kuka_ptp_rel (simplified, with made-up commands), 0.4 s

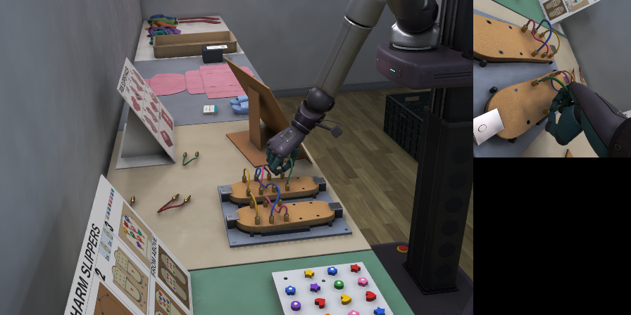R joints -49 68 -25 108 -4 -29 15, 506 185 49, 13 -22 -97, 86 50 0, 0, tips 17 35 105, 20 54 106, 6 44 71, -10 41 63, -21 39 57. Torso joints 827. Base. Camera 758 1440 689, -9 -90 -42, -99 12 -4

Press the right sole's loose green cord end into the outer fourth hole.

PTP_REL {A1 0.03, A2 -1.54, A3 -0.08, A4 0.63, A5 -0.51, A6 0.72, A7 -0.17}
GRIP(2.5)
SET_thumb({thumb_x 0.0, thumb_y -7.8, thumb_z 3.0})
SET_index({index_x -1.6, index_y 11.2, index_z 2.8})
SET_middle({middle_x 0.0, middle_y 0.3, middle_z 1.8})
SET_ring({ring_x 0.1, ring_y -0.1, ring_z 2.3})
SET_little({little_x -0.6, little_y 0.0, little_z 1.2})
